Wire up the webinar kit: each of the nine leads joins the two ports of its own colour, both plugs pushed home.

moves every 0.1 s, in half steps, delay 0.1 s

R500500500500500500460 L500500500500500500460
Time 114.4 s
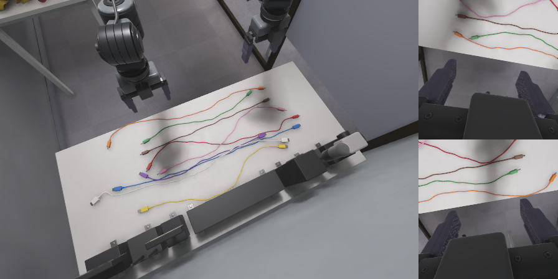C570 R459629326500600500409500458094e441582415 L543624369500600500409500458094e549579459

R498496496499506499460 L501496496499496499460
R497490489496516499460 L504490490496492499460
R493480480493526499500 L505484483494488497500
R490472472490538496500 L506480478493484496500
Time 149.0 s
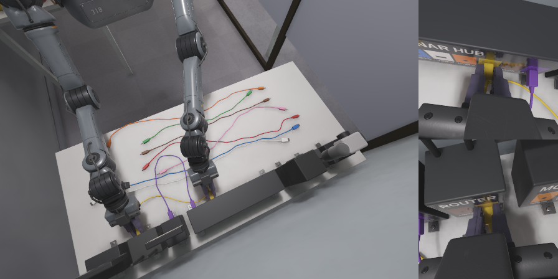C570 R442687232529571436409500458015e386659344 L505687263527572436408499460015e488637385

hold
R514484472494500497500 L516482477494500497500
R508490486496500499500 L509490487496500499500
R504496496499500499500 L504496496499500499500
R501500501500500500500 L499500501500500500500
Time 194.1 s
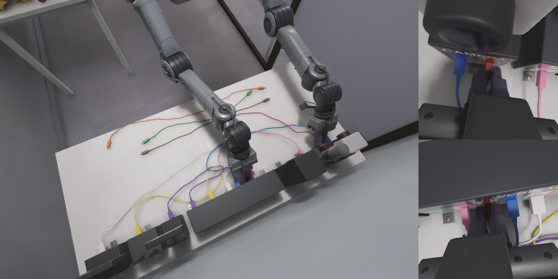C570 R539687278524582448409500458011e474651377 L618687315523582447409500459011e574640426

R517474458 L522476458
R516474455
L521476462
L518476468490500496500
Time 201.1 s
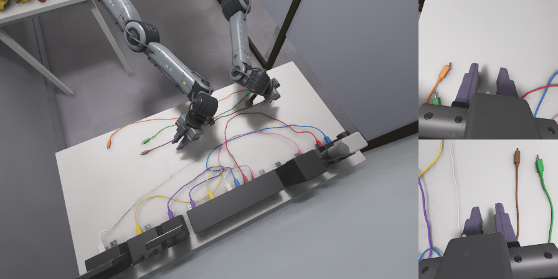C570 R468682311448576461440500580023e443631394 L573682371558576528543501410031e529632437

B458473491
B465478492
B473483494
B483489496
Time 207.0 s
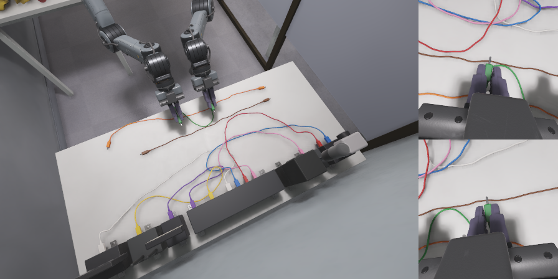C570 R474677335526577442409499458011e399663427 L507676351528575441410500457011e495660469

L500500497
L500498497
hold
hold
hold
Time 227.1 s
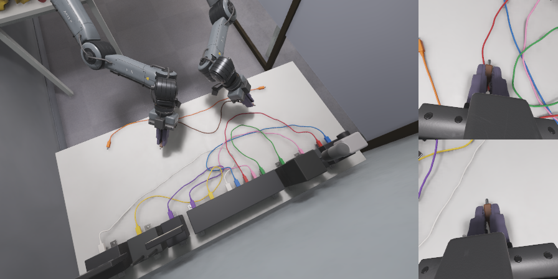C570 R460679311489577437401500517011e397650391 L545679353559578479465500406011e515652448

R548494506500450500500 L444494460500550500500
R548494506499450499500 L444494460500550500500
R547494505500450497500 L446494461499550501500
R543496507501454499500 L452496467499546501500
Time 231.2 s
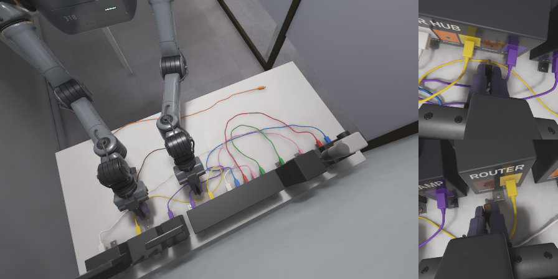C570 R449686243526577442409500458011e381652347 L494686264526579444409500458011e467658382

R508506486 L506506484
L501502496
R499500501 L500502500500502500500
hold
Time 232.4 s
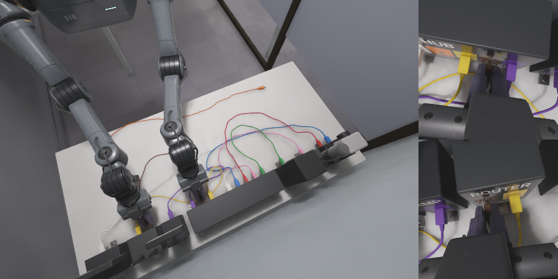C570 R451687238527577442409500458011e384646343 L497687259526577442409500458011e467654378

R509484473494500497500 L513484474494500497500
R510482468493500496500 L516480471493500496500
R510478468 L516478471
R513476463 L517476467491500498500
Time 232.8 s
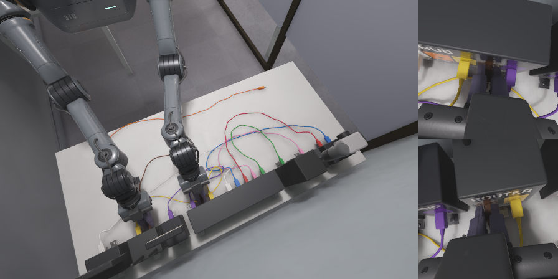C570 R451687237528577442409501458011e385642341 L497687258526577442409500459011e467651376

R512476460490502496500 L520474464
R514474458 L521474462
R514474456
L521472459
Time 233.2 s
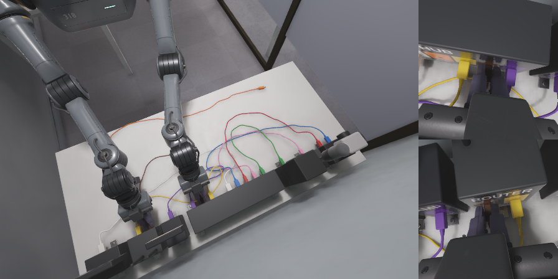C570 R451687237527577442409501458011e386641340 L497687258526577442409499459011e467650375

hold
hold
hold
R510482471493500496500 L513480474493500496500
R506490484496500499500 L508488486494500497500
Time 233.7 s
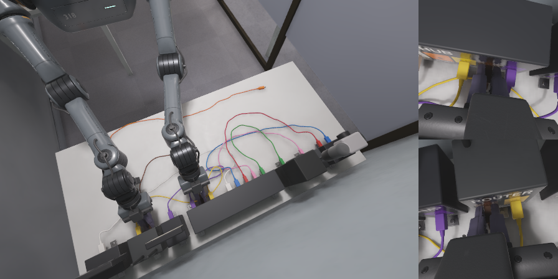C570 R452687236527577442409501458011e385641340 L497687258526578442409499459011e467651376

R503494494499500499500 L503494494496500499500
R500500500499500499500 L499498501499500499500
R501500501 L497500503500500500500
R500500500500500500500
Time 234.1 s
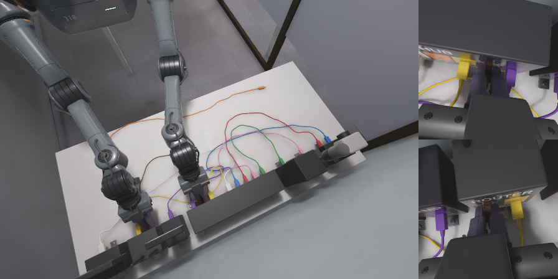C570 R452687236528577442409501458011e384645342 L497687258526577442409500459011e467654378

hold
hold
R500500503 L500500500500500500500
hold
hold
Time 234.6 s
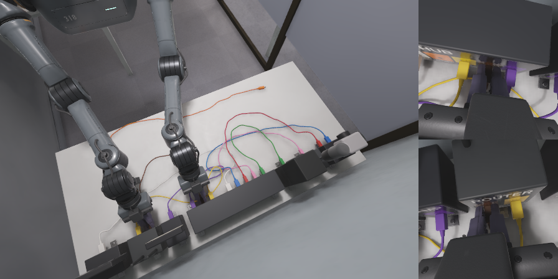C570 R452687236527577442409501458011e384645342 L497687258526577442409499459011e467654378

hold
R500500503500500500510 L499500501500500500510
R500500503500500500508 L499500501500500500508
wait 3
R499502501
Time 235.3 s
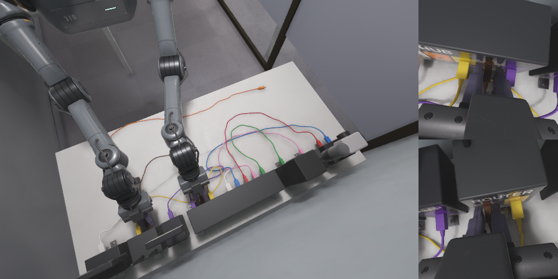C570 R452687237527577442409501458019e384645342 L497687258526577442409499459019e467654378

R497496503 L499494504
R495486509 L494476516
R490476520 L497466538500496500500
R483468533500502500500 L513466569501488501500
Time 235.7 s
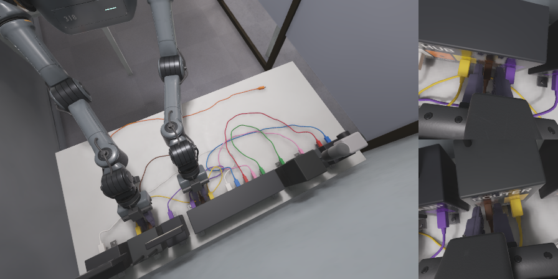C570 R451685238528577442409501458019e383648344 L496683261526577442409499458019e467657381

R475470548501504501507 L532478595503478500507
R463482564501506501500 L550490608503472500500
R452494573501510501500 L559500614501468501500
R450502579503510503500 L562504616503466503500
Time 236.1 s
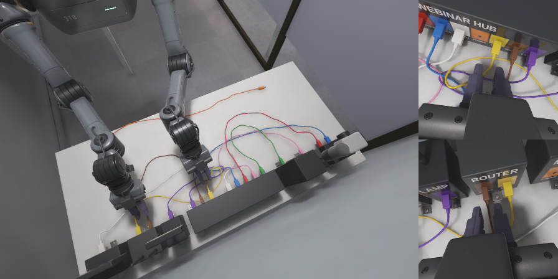C570 R444679250525577441408501462025e375660351 L505679282535578448418499443019e479665395

R450504579504510501500 L563506618503466503500
R450504579503512500500 L566504615503466500500
R450504579501512501500 L565504616503466500500
R447504579503510503500 L566504617503464503500
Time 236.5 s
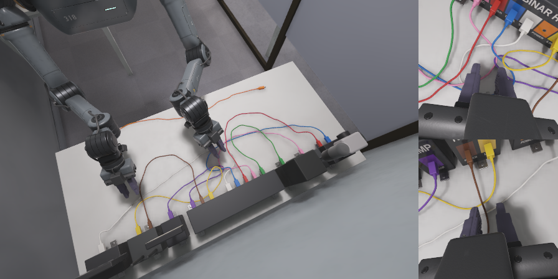C570 R433680268520578441405501469026e358668355 L518680307547578459435499424026e500664412

R447504579503510503500 L565504616503464503500
R448504577504512501500 L565502616501466501500
R447504576504512501500 L566502617501466501500
R448504577501510501500 L566502617503464503500
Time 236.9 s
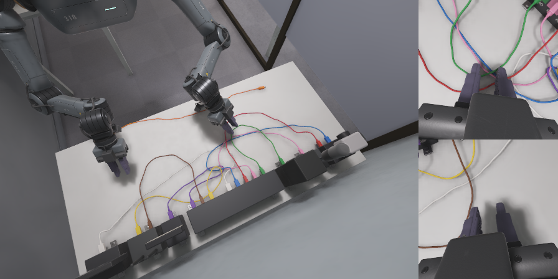C570 R421680286515580441403501477026e337665348 L532680333554580473456499410026e517656430

R447504576501510501500 L566502617503464503500
R447504576504512501500 L565502616501466501500
R445504577504512501500 L565502616501466501500
R448504574504512501500 L565502616501466501500e509476579
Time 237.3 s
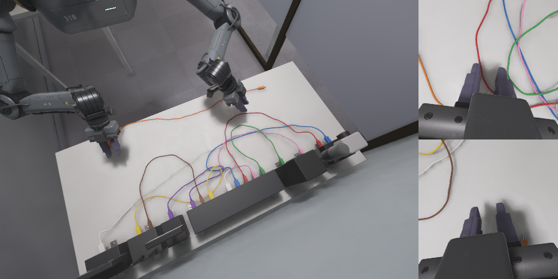C570 R410681304510581442401501485026e320654339 L545681359557581488480499402026e525647447

R452504567503510503500 L563502612501466501500e494490578
R459502557501508501500 L558502602501468501500e489494568
R468500544500508500500 L548500584501474501500e485498554
R477500531501506501500 L537500564500482500500e485502540
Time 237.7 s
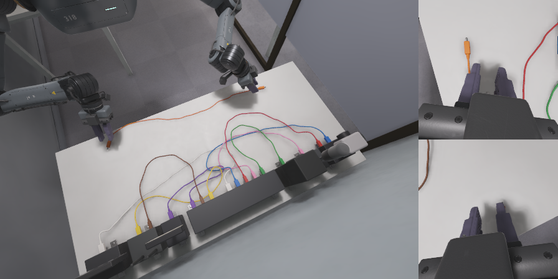C570 R400682318505582442400500491026e312646335 L558682382557582502504500400026e522646462

R485502519 L526500540501488499500e491498524
R493502510500502500500 L514500518
R499500501
L500500500500498500500
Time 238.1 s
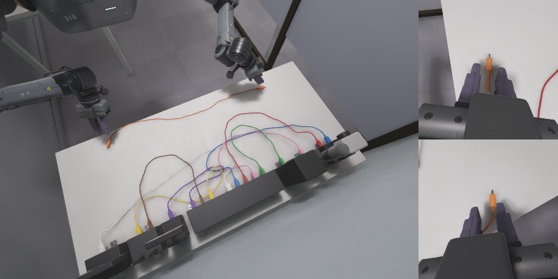C570 R397682322504582443400500493026e311645335 L562682390557582506511500401026e521646466

hold
hold
R500510492 L508510500
R498522482 L515522498
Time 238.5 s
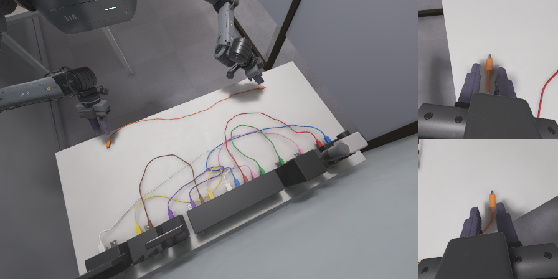C570 R398682322504582442400500494026e311645335 L562682390557582507512500401026e520647465

R495532473 L520534496500498500500
R493538472503500500500 L522542496499498499500
R495542479 L515544498
R497544492 L507542498
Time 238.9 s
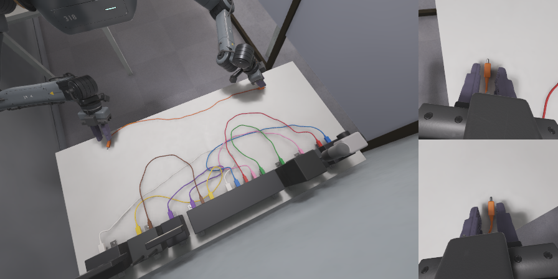C570 R396690316504583444400500494026e309650340 L567690389557582507513500401026e514656462

R500536497 L503534500
R501522499 L500522500
R500510500 L500510500
hold
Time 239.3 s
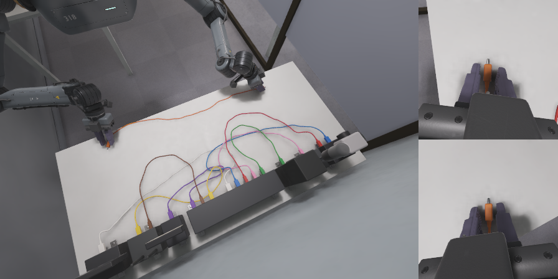C570 R396696316504582444400500494026e309652342 L567696389557582507513500401026e509660461

R500500500
R500500500500500500474 L500500500500500500474
hold
hold
hold
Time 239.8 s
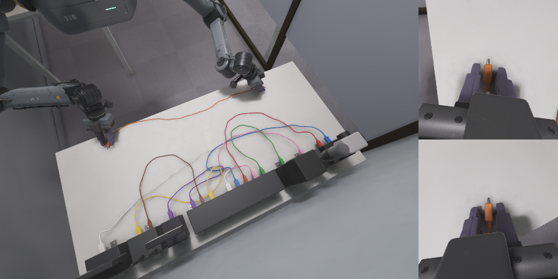C570 R396697316504582443400500494026e309652342 L567696389557582507513500401012e509660461

hold
hold
hold
hold
R501486501 L497478500
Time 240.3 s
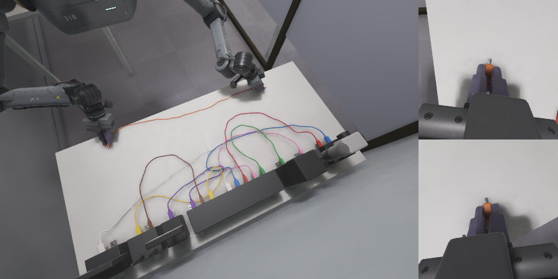C570 R396697316504582443400500494011e309652342 L567696389557582507513500401011e509660461

R500468503e502482480 L493456496
R503450503 L486436479500506500500
R504438496500498500500 L473428456500512500500
R508444464500494500500 L457450425501522501500
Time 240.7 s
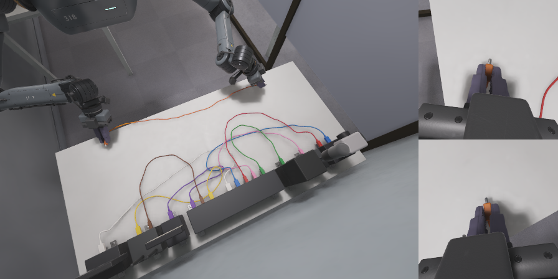C570 R397688316504582443400500493011e309649339 L565686386558582505509500400011e516653462

R517462431500490500500 L446480399501532501500
R522478411499490501500 L441496384499538501500
R526490404499488501500 L442498382497538500500e478536426
R527496403499488499500 L444498384500538500500
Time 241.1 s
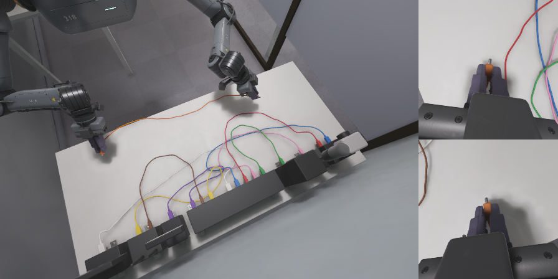C570 R400681301508583444401500486011e314655342 L553681363556582492485500401011e519654451

R526498404497488500500 L444496384500538500500
R523496404499488501500 L442498382499538501500
R521496403499490501500 L441498384499538501500
R523498401497490500500 L441498384497538500500
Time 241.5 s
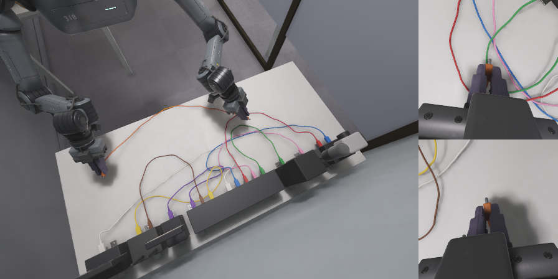C570 R406680277514583446403500476011e340669354 L538680334551582474454500411011e508663429

R524496403497488500500 L444498384499538499500
R524496406499488501500 L443498385500538500500
R524496403499488501500 L441498384500538500500
R525494401499488499500 L442498382499538501500
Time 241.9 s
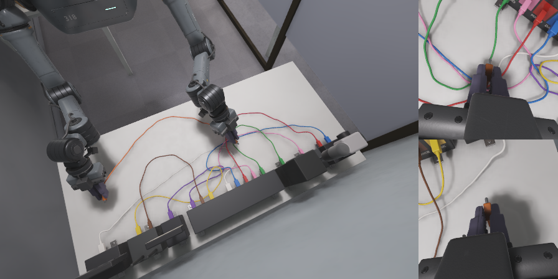C570 R411680256518583448406500467011e364667355 L526680308541582461431501428011e492668410

R528496404499488499500 L443498385499538501500
R527502408497488500500 L444502386500536500500
R526512415497490500500 L450506389499534499500
R524526435499494499500 L468524405497526500500
